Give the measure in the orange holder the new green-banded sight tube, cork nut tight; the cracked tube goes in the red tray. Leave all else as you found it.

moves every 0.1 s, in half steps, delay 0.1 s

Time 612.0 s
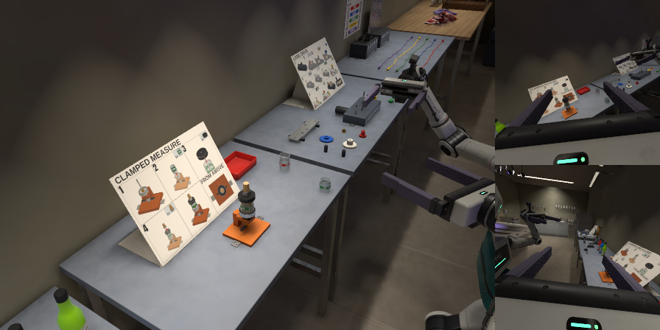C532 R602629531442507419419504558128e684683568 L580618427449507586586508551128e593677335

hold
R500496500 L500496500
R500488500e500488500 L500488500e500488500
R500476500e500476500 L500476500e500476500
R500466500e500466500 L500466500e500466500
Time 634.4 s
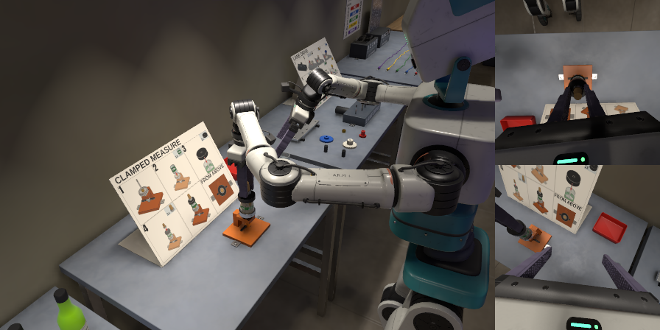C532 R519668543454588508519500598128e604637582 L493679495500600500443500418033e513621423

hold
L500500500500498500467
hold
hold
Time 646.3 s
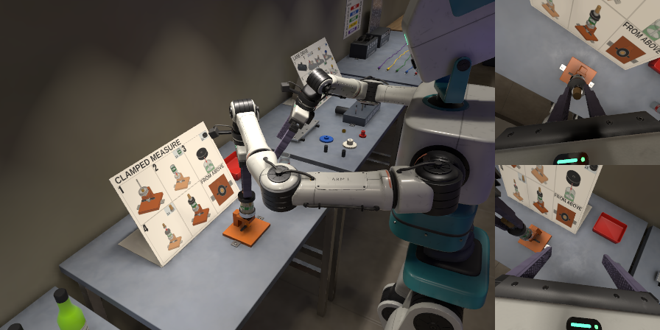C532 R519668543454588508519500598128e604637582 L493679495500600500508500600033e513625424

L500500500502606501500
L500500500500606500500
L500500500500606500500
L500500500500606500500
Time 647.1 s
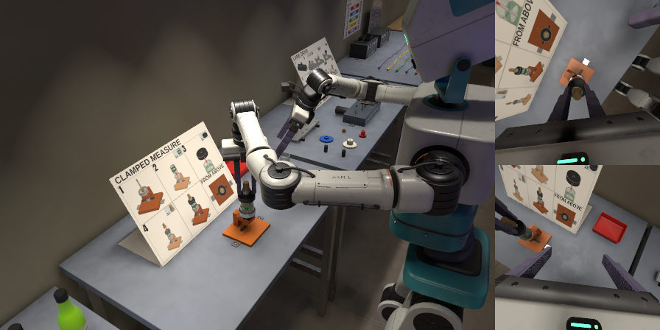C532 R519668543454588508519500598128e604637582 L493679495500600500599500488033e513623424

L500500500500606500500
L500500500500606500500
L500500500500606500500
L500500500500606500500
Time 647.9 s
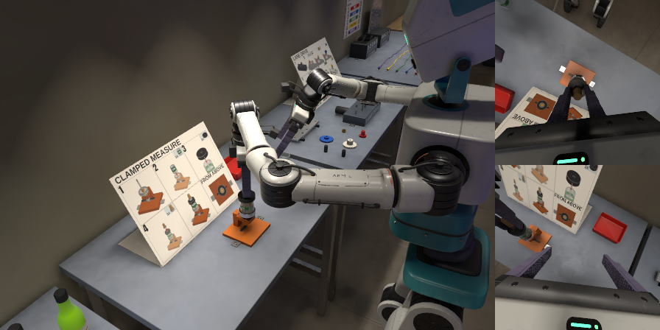C532 R519668543454588508519500598128e604637582 L493679495500600500484500401033e513621423

L500500500500600500500
L500502500500562500500
L500500500500522500500
L500500500
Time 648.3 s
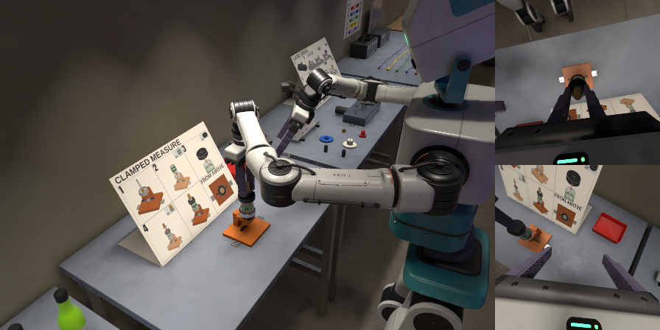C532 R519668543454588508519500598128e604637582 L493679495500600500440501420033e513621423

L500500500500500500467
hold
hold
hold
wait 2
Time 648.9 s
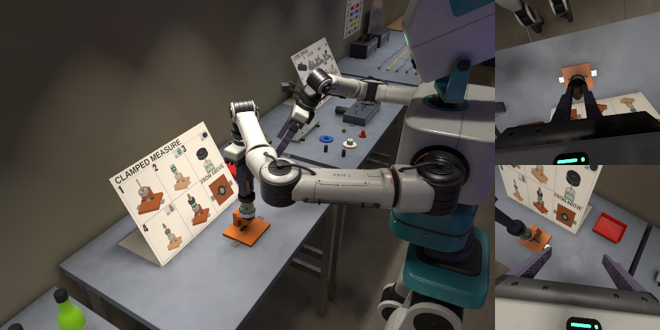C532 R519668543454588508519500598128e604637582 L493679495500600500440500420024e513621423

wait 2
L502500501500454500500
L502500501500410500500
L502500501500396500500
L502500501500394500500
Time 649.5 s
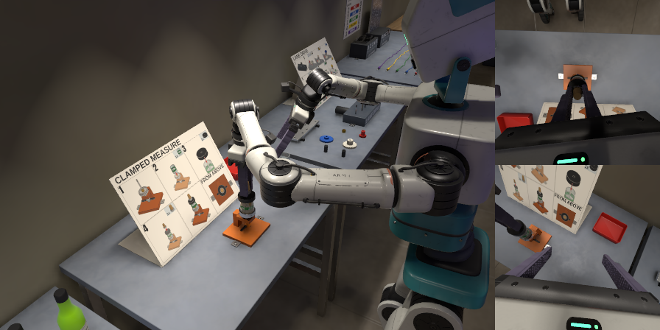C532 R519668543454588509519500598128e604637582 L493679495500600500479500402024e513621423

L502500501500394500500
L502500501500394500500
L502500501500394500500
L502500501501394498500
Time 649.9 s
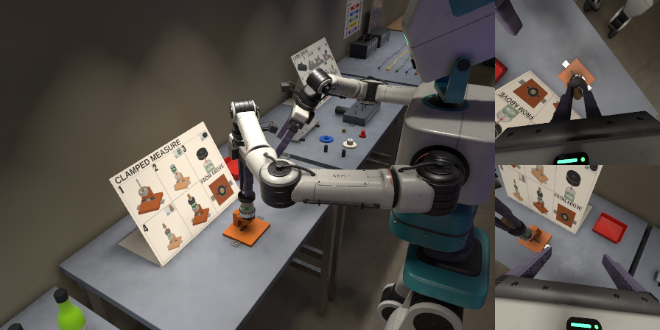C532 R519668543454588509519500598128e604637582 L493679495500600500556500417024e513622423

L502500501501394498500
L502500501500394500500
L502500501500394500500
L502500501501394498500
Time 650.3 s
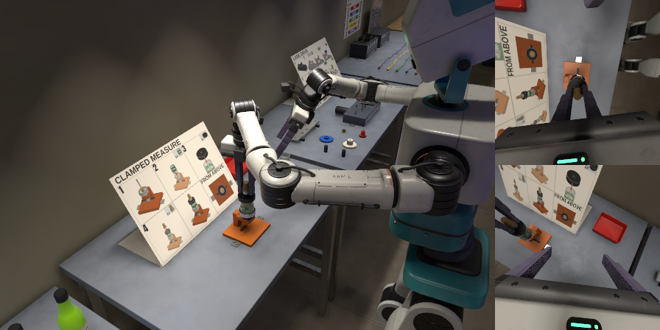C532 R519668543454588509519500598128e604637582 L493679495500600500600500493024e513623424

L502500501501392498500
L502500501500392500500
L502500501500394500500
L502500501501394498500
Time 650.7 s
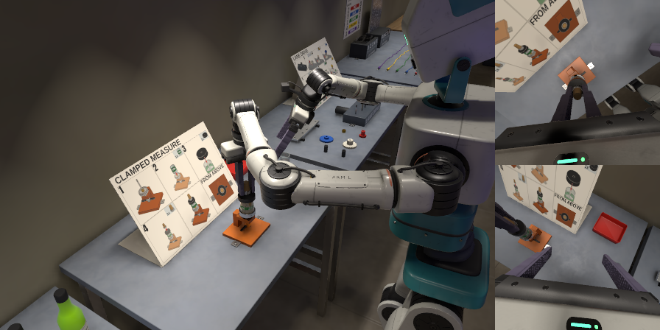C532 R519668543454588509519500598128e604637582 L493679495500600500580500560024e513623424

L502500501500394500500e502514501
L502500501500394500500
L502500501501394498500
L502500501500394500500
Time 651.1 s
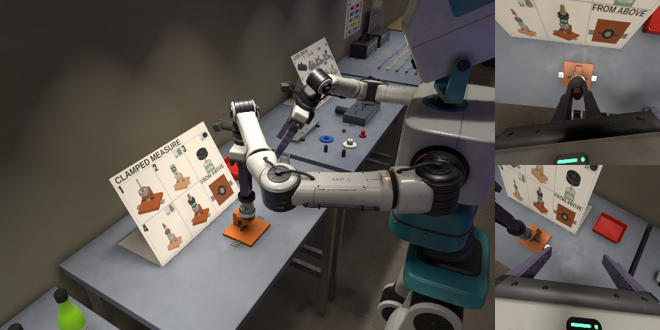C532 R519668543454588508519500598128e604637582 L493679495500600500503500600024e513626424

L502500501500394500500
L502500501500394500500
L502500501500394500500
L502500501500394500500
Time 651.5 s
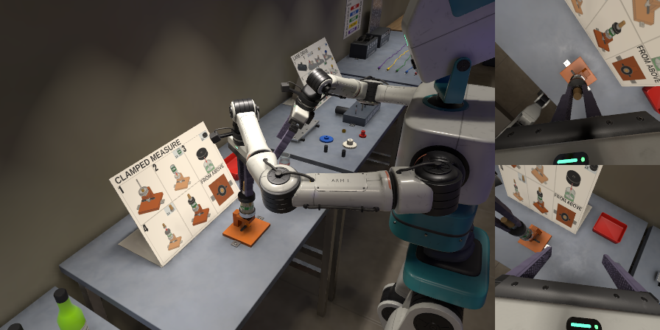C532 R519668543454588509519500598128e604637582 L493679495500600500437500578024e513627425

L502500501500394500500
L502498501500400500500
L502496501500438500500
L502494501501478498500
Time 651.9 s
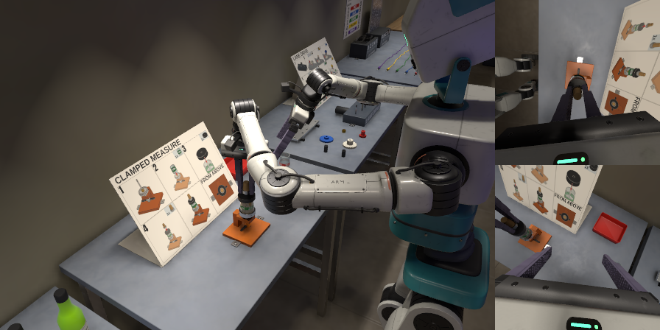C532 R519668543454588508519500598128e604637582 L493679495500600499401500515024e513628425

hold
hold
hold
L500486500
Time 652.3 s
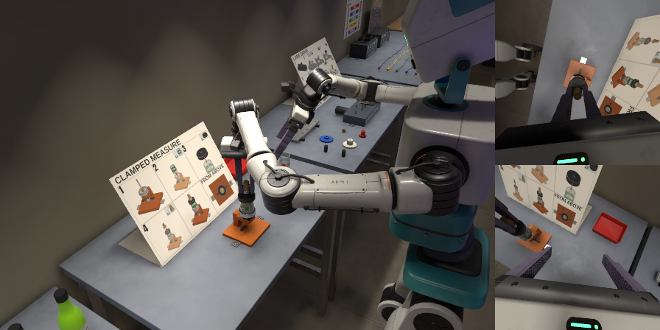C532 R519668543454588508519500598128e604637582 L493678495500600500401500510024e513628425

R497500496502500501460 L498472499501502503500
R487502477502496501460 L489458483501504510500
R474504452499490502460 L478454461502508517500e493470451
R458506430500486504460 L464466433503510520500e492466423
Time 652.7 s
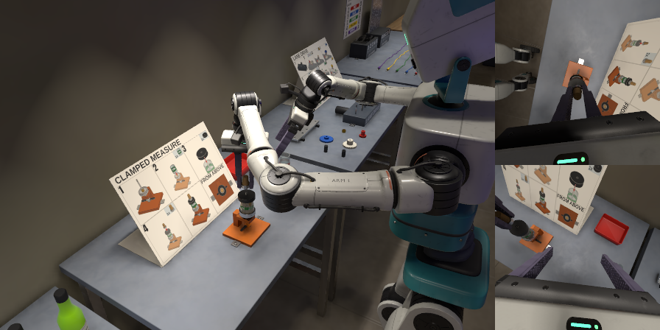C532 R516668538453588507515500599100e601637579 L491670492493600501401493514024e512623420

R452508417500484504480 L456484413502512522500
R449508413501482503500 L452494404504512522500
R449506413500482504500 L450498403504512522500
R450508412499482506500 L452498404503512524500
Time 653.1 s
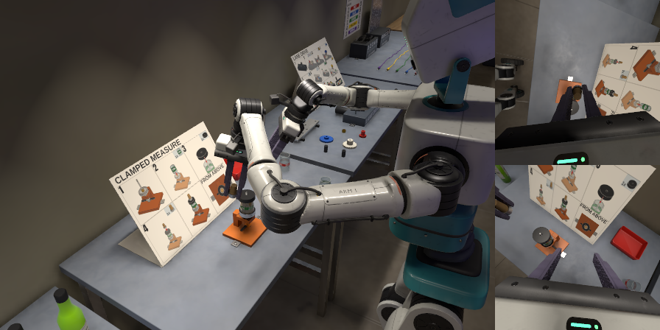C532 R504670517450586500501500600080e589637569 L479668469474596506406473523024e513622397

R450508412499482506500 L453498406503512524500
R452508415500482504500 L454498409501510523500
R456506422500484504500 L456498413502510522500
R465500438500488504500 L465500429502508517500
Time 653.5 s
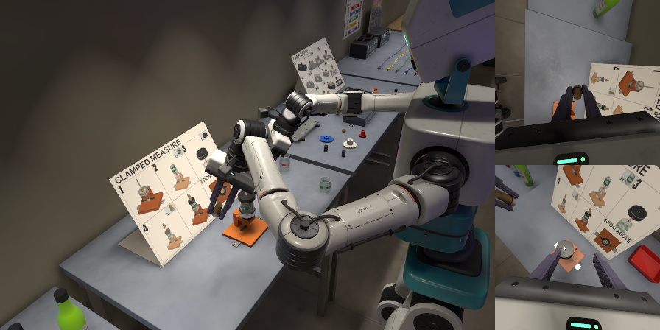C532 R495672501448585494489500599080e580637556 L470668451460591510414459529024e521623375

R475496457500490504500 L476498451501506512500
R486500479 L487498477499504506500
R496506495
L500500500
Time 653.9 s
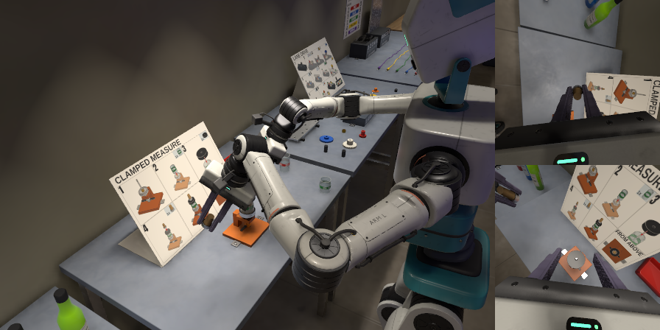C532 R491672495447584492485500599080e578636552 L467668445455589512417454532024e525624369

hold
R500500500
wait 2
R500530500500500500488 L500500500502500501500
R500558500
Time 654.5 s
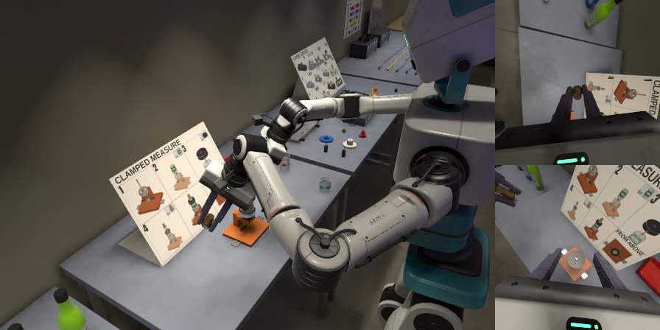C532 R491673495446584492485500599080e578637552 L467668445455589512417454532024e525624369

R500558500
R500540500
R501522498
R500506500
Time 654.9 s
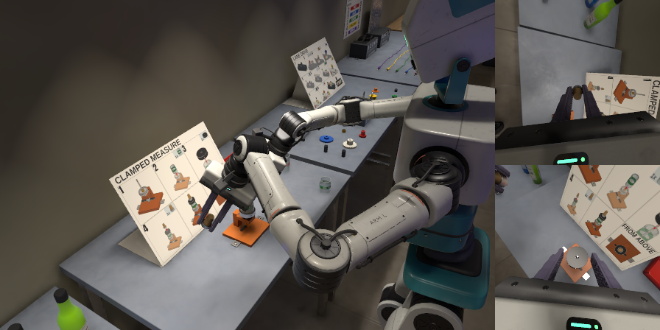C532 R491684495447584492485500599068e580642552 L467668445455588512417453531024e526624368

hold
R500500500500500500480
hold
hold
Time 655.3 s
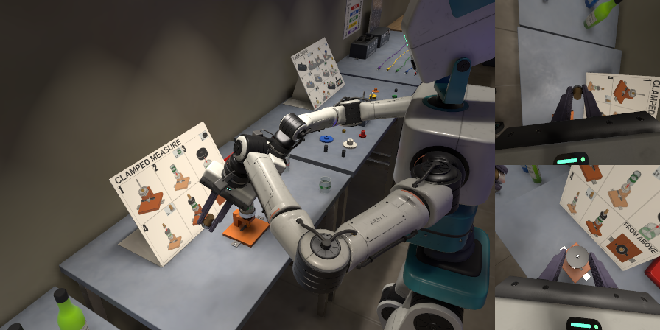C532 R491684495447584492485500599053e580642552 L467668445455588512417453531024e526624368

hold
R500500500500500500494
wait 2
R500488500
R500476500
R501462498
